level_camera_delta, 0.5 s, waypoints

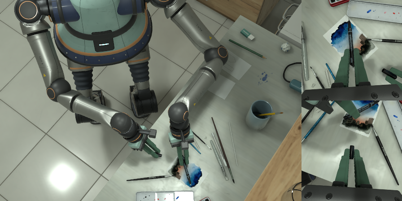R 0 1544 514, 50 85 -18, -35 0 -94, 10. L 102 1542 481, 12 88 -46, -97 0 -25, 9. Camera 1573, -1 90 43, 100 1 0

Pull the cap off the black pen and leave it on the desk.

R500512500500501501490 L499515499500500500491
